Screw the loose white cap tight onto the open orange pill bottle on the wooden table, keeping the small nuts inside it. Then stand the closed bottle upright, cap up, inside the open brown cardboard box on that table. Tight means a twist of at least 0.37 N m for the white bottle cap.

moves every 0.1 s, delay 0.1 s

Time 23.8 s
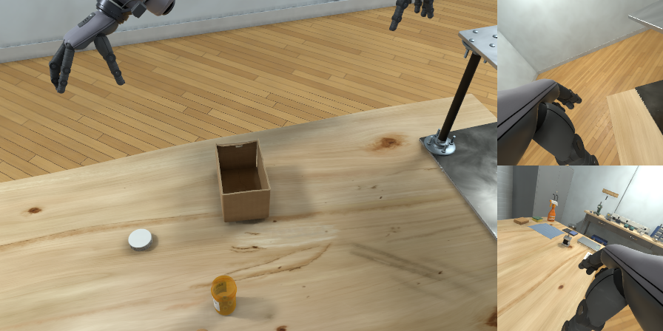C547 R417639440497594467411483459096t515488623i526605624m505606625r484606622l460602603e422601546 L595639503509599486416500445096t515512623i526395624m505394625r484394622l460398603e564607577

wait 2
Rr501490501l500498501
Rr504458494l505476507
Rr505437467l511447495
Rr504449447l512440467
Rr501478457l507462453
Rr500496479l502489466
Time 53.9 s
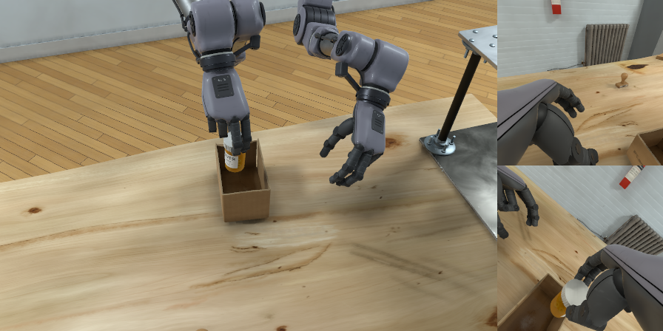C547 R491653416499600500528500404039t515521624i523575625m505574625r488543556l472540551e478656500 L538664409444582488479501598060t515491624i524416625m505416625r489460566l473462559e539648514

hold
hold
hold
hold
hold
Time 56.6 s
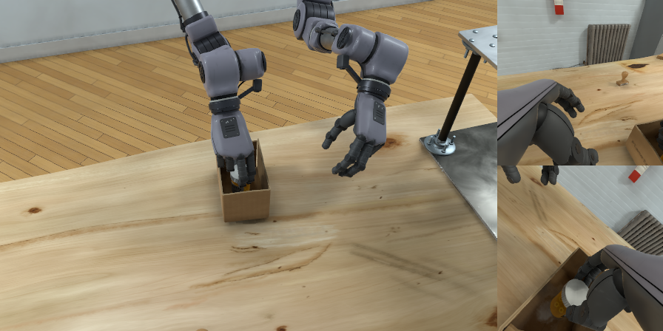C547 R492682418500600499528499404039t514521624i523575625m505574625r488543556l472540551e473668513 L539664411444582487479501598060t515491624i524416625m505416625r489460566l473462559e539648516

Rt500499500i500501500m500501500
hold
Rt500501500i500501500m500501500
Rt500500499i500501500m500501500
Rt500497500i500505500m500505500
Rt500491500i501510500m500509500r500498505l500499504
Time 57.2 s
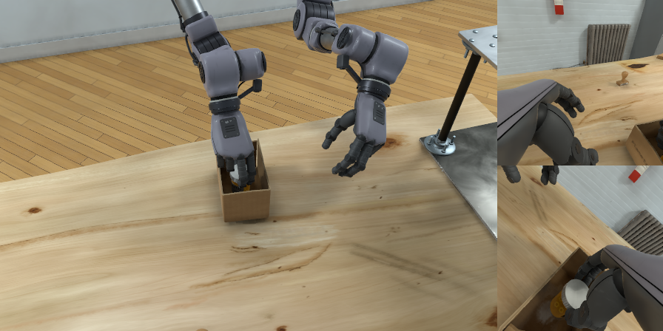C547 R492682418500600500528499404045t514517624i523577625m505577625r488543556l472540551e473669513 L539664411444582487479501598060t515491624i524416625m505416625r489460566l473462559e539648516

Rt501492500i501508500r500497506
Rt501496500i500503500m500503500r500498507l500499505
R500497500t500501500i500498500m500499500r500499505l500499504
R500493500i500497500m500497500r500500504l500499504
R500485500i500497500m500498500l500499503
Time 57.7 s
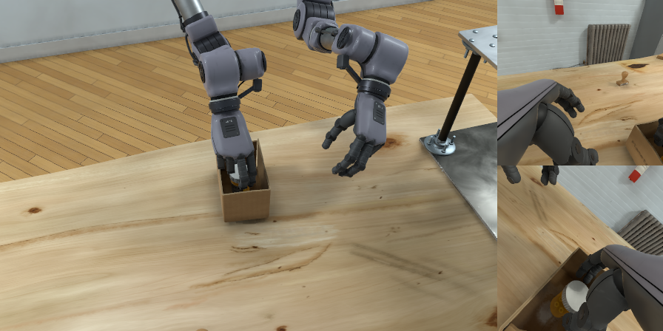C547 R492681418500600500528500404058t515511624i524584625m505583625r489540564l473538557e473668513 L539664411444582487479501598060t515491624i524416625m505416625r489460566l473462559e539648515

R500475500
R500467501r500500501
R499463502
R498463505
R496465509
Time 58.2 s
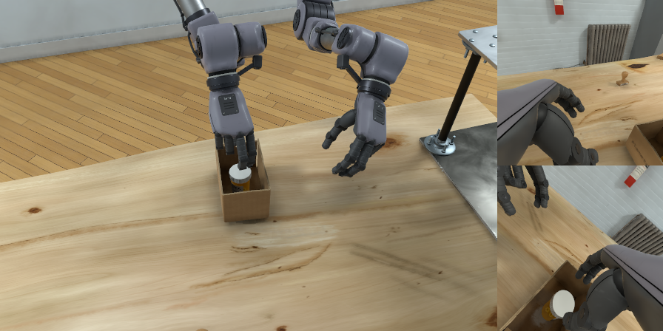C547 R492664419500600499528499404055t515512624i524582625m505582625r489540566l473538559e477663507 L539664411444582487479501598060t515491624i524416625m505416625r489460566l473462559e539648516

R495471511
R495479512
R496485510
R497491507
R499495503
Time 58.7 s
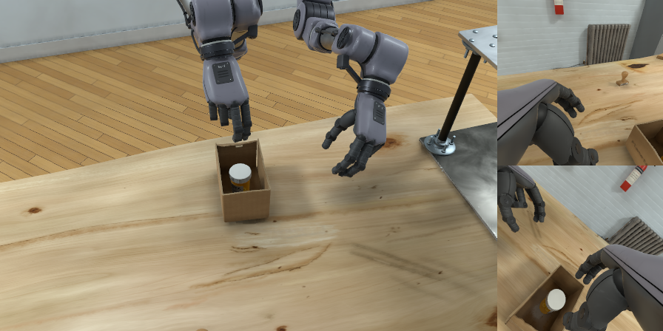C547 R490654425500600499528499404055t515512624i524582625m505582625r489540566l473538559e479660506 L539664411444582487479501598060t515491624i524416625m505416625r489460566l473462559e539648516

R500498501
hold
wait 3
R500500499
hold
hold
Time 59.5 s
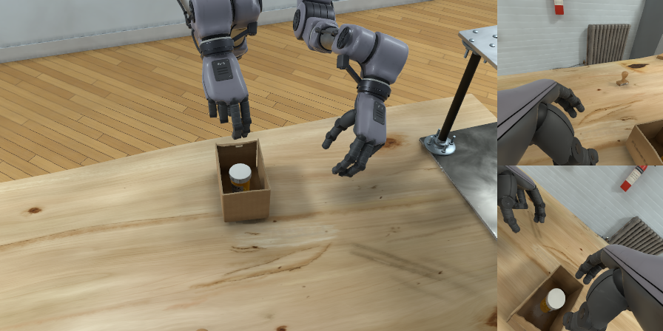C547 R490653425500600500528500404055t515512624i524582625m505582625r489540566l473538559e479660505 L539664411444582487479501598060t515491624i524416625m505416625r489460566l473462559e539648516

hold
hold
hold
hold
hold
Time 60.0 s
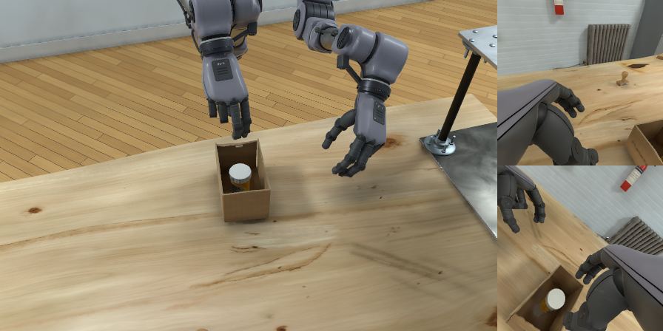C547 R490653425500600500528499404055t515512624i524582625m505582625r489540566l473538559e479659505 L539664411444582487479501598060t515491624i524416625m505416625r489460566l473462559e539648516

hold
hold
hold
hold
hold
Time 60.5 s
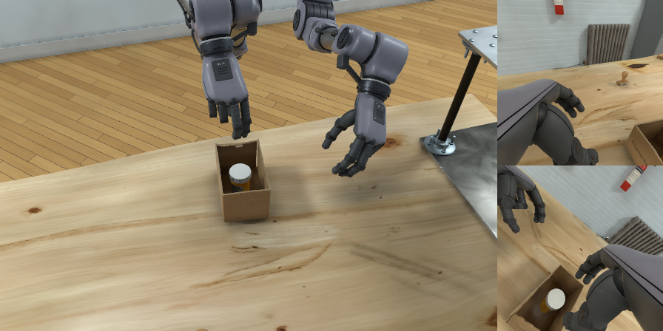C547 R490653425500600500528499404055t515512624i524582625m505582625r489540566l473538559e479659505 L539664411444582487479501598060t515491624i524416625m505416625r489460566l473462559e539648516

done
